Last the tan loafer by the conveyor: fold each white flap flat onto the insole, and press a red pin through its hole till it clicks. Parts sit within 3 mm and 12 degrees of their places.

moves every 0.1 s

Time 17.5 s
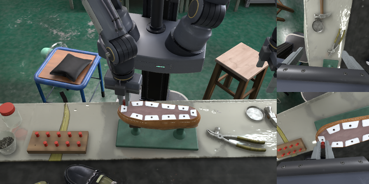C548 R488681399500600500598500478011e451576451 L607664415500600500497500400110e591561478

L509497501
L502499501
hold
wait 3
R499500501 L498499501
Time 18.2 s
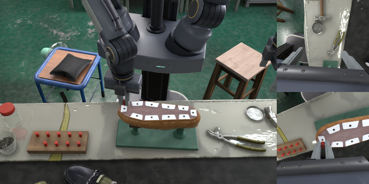C548 R488680399500600500598500478011e450576451 L608664415500600500497500400110e591561478

R498500501
L498499502
hold
hold
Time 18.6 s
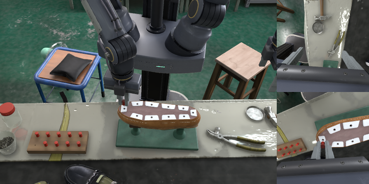C548 R488681399500600500598500478011e450576451 L608664415500600500497500400110e591561478

R500503502
R500507502
R500510501
R500510500
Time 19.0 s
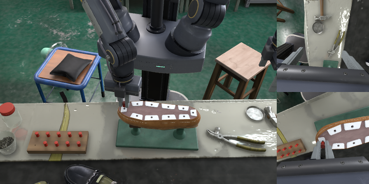C548 R488684400500600500598500478011e451576449 L608664415500600500497500400110e591561478

R499513501
R499517502
R500519501
R500520501
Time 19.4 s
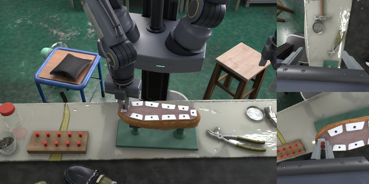C548 R488687400500600499598500478011e452577448 L608664416500600500497500400110e591561478

R500519501
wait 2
R500512502
R500508502
R500503502
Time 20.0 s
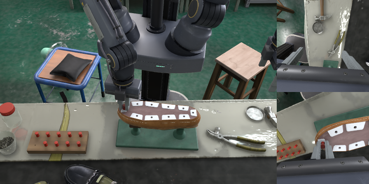C548 R488687400500600499598500478011e452578448 L608664416500600500497500400110e591561478

R500500502
R500499502
hold
hold
R500499502500500500514
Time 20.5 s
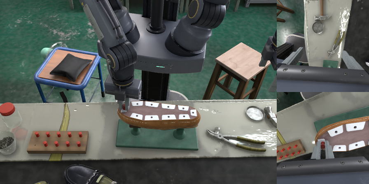C548 R488687400500600500598500478011e452578448 L608664415500600500497500400110e591561478

hold
hold
hold
hold
hold
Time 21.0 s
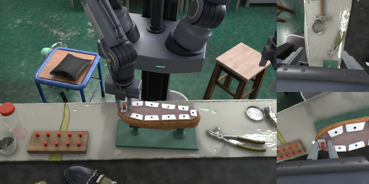C548 R488687400500600500598500478025e452577448 L608664415500600500497500400110e591561478

R499495500
R500489500
R497481501
R492475501
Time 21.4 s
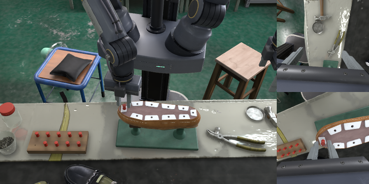C548 R487681400500600500598500478025e451576450 L608664415500600500497500400110e591561478

R481478500
R468488498e479498510
R455498497
R445502496
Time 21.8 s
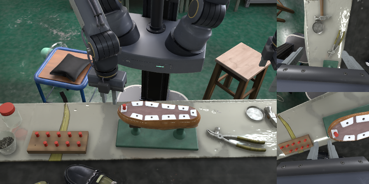C548 R473677398500600500598500478025e443574455 L608664415500600500497500400110e591561478

R441505497
R441507497
R443509497
R442511496500500500500
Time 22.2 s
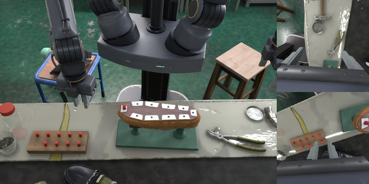C548 R449680396500600500598500478025e434576458 L608664415500600500497500400110e591561478

R442515496
R444518496
R446521496
R446524497
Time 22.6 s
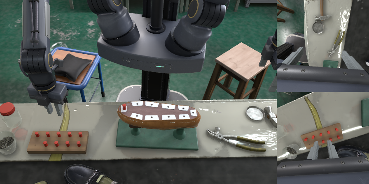C548 R427688393500600500598500478025e425582457 L608664415500600500497500400110e591561478

R449528497
R451531497
R460534497
R471538499
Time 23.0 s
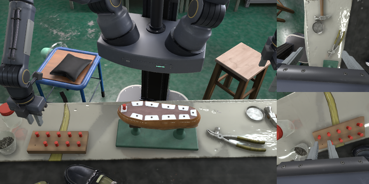C548 R408702392500600500598500478025e417592453 L608664415500600500497500400110e591561478

R484536500
R494527500e492519492
R499515500
hold
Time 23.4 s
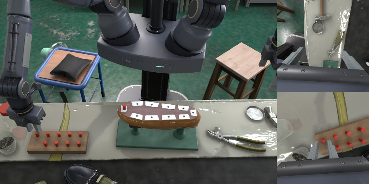C548 R406712391500600500598500478025e413600449 L608664415500600500497500400110e591561478

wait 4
R501499500
hold
hold
hold
R500503501
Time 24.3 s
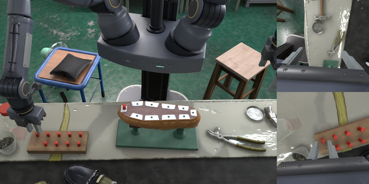C548 R406712391500600500598500478025e413600449 L608664415500600500497500400110e591561478

R500507501
R500512501
R500514501
R500512501
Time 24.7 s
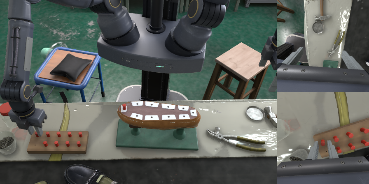C548 R406716391500600500598500478025e413603448 L608664415500600500497500400110e591561478

R500509501
R500504500
hold
hold
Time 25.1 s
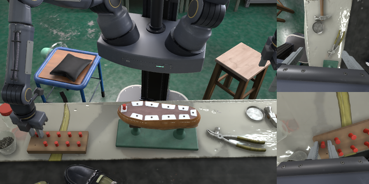C548 R406719391500600500598500478025e413605447 L608664415500600500497500400110e591561478

R500499501500500500475
hold
hold
hold
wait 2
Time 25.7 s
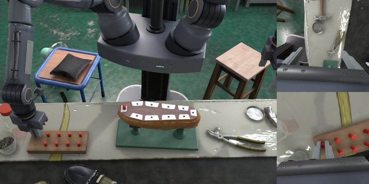C548 R406719391500600500598500478010e413605447 L608664415500600500497500400110e591561478

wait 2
R501492501
R501483501
R502469500
R505460501
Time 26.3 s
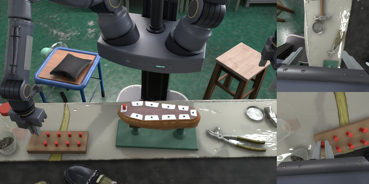C548 R406712391500600500598500478010e413600449 L608664415500600500497500400110e591561478

R514453501
R525454501
R537458500
R546464500
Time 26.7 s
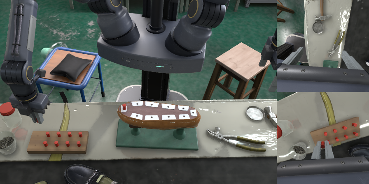C548 R415694391500600500598500478010e419588454 L608664416500600500497500400110e591561478

R551469500
R553471500
R553474500e519486503
R555477500
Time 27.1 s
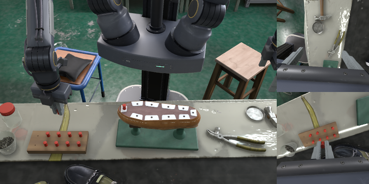C548 R436682391500600500598500478010e428580456 L608664415500600500497500400110e591561478

R556482500
R557486500
R558489500
R559492500
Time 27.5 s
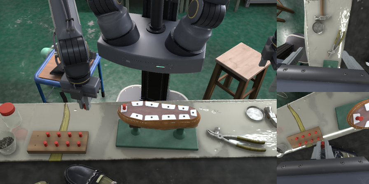C548 R460676392500600500598500478010e437577455 L608664415500600500497500400110e591561478

R558494500
R558495500
R559497500
R555499500
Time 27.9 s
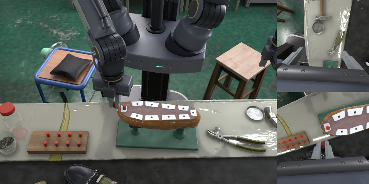C548 R484674392499600500598501478010e449576450 L608664415500600500497500400110e591561478

R545504500
R533509500
R519514501e509509488
R508515501
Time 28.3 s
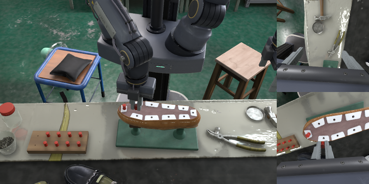C548 R499678392499600500598501478010e458579445 L608664415500600500497500400110e591561478

R501510501
hold
hold
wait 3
R498499501
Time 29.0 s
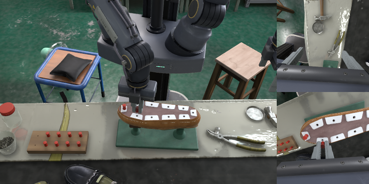C548 R499681392500600500598500478010e458580444 L608664415500600500497500400110e591561478

hold
hold
hold
R499503501
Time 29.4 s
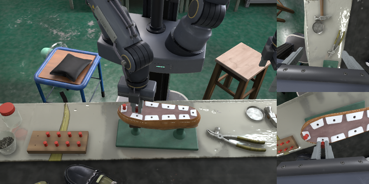C548 R499681392500600500598500478010e457580444 L608664415500600500497500400110e591561478

R499507501
R499510501
R499511501
R499514501
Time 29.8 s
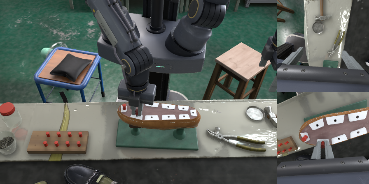C548 R499684392500600500598500478010e458582443 L608664415500600500497500400110e591561478

R499516501
R499519501
R499520501
R499520501
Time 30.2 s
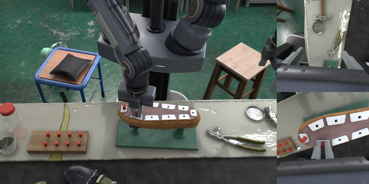C548 R499687392500600500598500478010e459583441 L608664416500600500497500400110e591561478

hold
hold
R499512501
R499508502
R499503502
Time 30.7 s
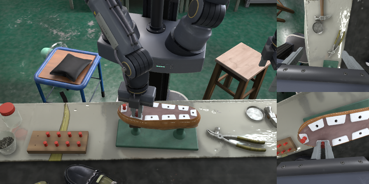C548 R499687392500600500598500478010e459583442 L608664416500600500497500400110e591561478

R499499502
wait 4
R499498501500500500515
hold
hold
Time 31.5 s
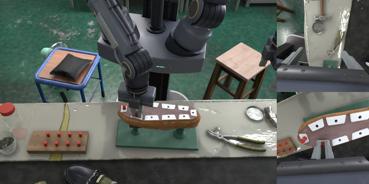C548 R499687392500600500598500478010e459582442 L608664415500600500497500400110e591561478

hold
hold
hold
R500499501
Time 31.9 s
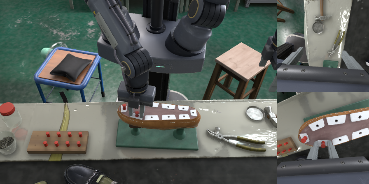C548 R499686392500600500598500478025e458582442 L608664415500600500497500400110e591561478

R500493501
R499485501
R494477501
R486476500
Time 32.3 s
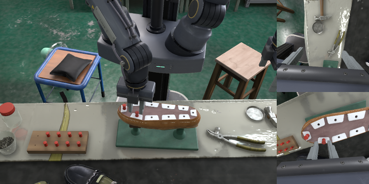C548 R497680392500600500598500478025e457580444 L608664415500600500497500400110e591561478

R471483498
R458493497
R447500496
R442501495
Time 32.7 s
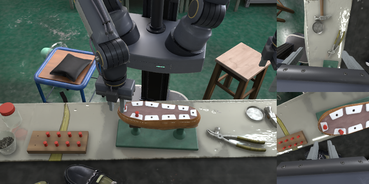C548 R480677390500600500598500478025e449578448 L608664415500600500497500400110e591561478

R441503495
R441504495
R440507495e471509504
R442510495
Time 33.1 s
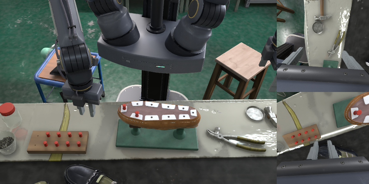C548 R456679387500600500598500478025e437580451 L608664415500600500497500400110e591561478

R443516495
R444520495
R447524495
R449528495
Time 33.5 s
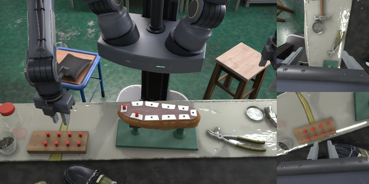C548 R434688384500600500598500478025e428586450 L608664415500600500497500400110e591561478

R450533496
R455536496
R468538497
R479540499
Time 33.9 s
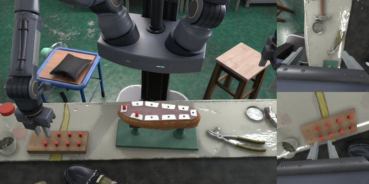C548 R418704382500600500598500478025e420597445 L608664415500600500497500400110e591561478

R490532500
R496522500
R500510500
hold
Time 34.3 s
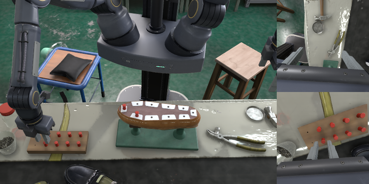C548 R416712381500600500598500478025e419603442 L608664415500600500497500400110e591561478

hold
R500499501
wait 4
R501499501
hold
hold
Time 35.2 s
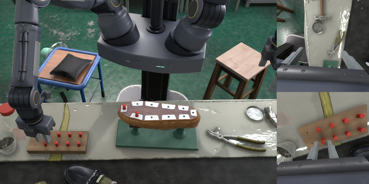C548 R416712382500600500598500478025e419603442 L608664415500600500497500400110e591561478

hold
R500503500
R500506500
R500511501
R500514501
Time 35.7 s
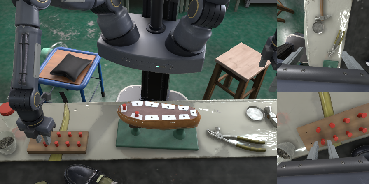C548 R416714381500600500598500478025e419605441 L608664415500600500497500400110e591561478

R500513501
R500509500
hold
R500501501
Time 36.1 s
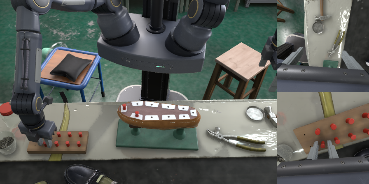C548 R416718381500600500598500478025e419608440 L608664415500600500497500400110e591561478

hold
R500500501500500500475
hold
hold
hold
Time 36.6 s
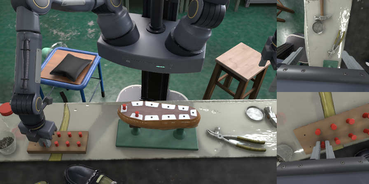C548 R416719381500600500598500478012e419608440 L608664415500600500497500400110e591561478

hold
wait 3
R500492501
R500484501
R501471501
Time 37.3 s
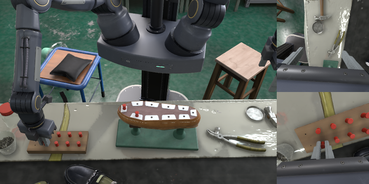C548 R416716381500600500598500478011e419606441 L608664415500600500497500400110e591561478

R504461501
R511455503e504473515
R520454506
R530457509
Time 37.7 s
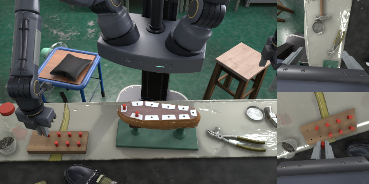C548 R420699382500600500598500478011e421595447 L608664415500600500497500400110e591561478

R539462512
R545466513
R547469514
R548473514
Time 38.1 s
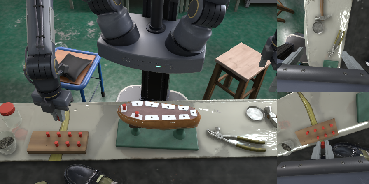C548 R437685387499600500598500478011e428583453 L608664415500600500497500400110e591561478

R550477514
R551482514
R553486514
R554489515
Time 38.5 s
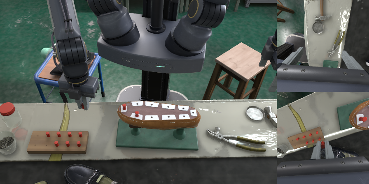C548 R458677393499600500598500478011e436576456 L608664415500600500497500400110e591561478

R554492515
R555494515
R555496515e520497495
R554497515
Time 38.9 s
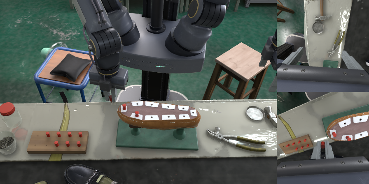C548 R480675400499600500597501478011e446573455 L608664415500600500497500400110e591561478

R550500515
R542505512
R530510509
R515514505
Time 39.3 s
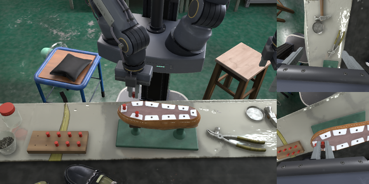C548 R497677405499600500598501478011e454573452 L608664415500600500497500400110e591561478

R507515503
R501509501
hold
hold
hold
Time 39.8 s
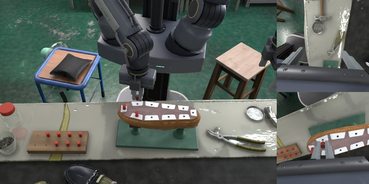C548 R499681405500600500598500478011e456575450 L608664415500600500497500400110e591561478

R499500501
R499502501
R499505501
R499508501
R499509501
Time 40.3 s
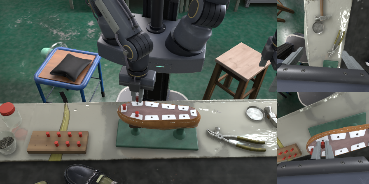C548 R499683405500600500598500478011e456575449 L608664415500600500497500400110e591561478

R499512501
R499515501
R499518501
R499519501
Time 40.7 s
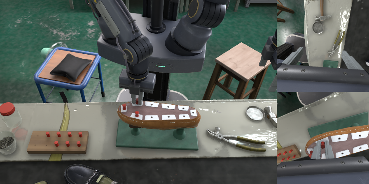C548 R499686405500600500598500478011e457577448 L608664416500600500497500400110e591560478

R499520501
R499518501
hold
hold
R499512501
